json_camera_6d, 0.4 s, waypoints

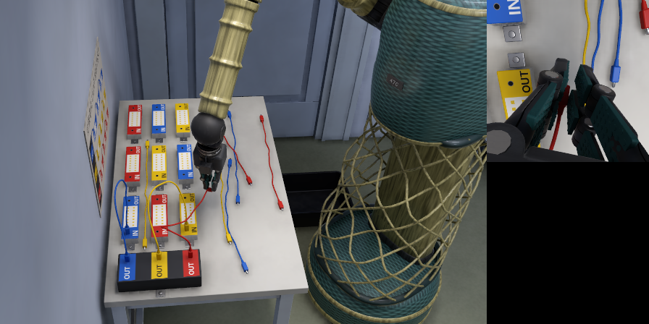R -90 52 1608, -1 60 80, 97 20 -14, 11. Camera 1219, 4 -73 -68
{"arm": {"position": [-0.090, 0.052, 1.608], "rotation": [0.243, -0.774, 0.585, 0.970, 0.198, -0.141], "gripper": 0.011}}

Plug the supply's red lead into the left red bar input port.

{"arm": {"position": [-0.094, 0.064, 1.592], "rotation": [0.327, -0.377, 0.867, 0.933, 0.272, -0.234], "gripper": 0.000}}
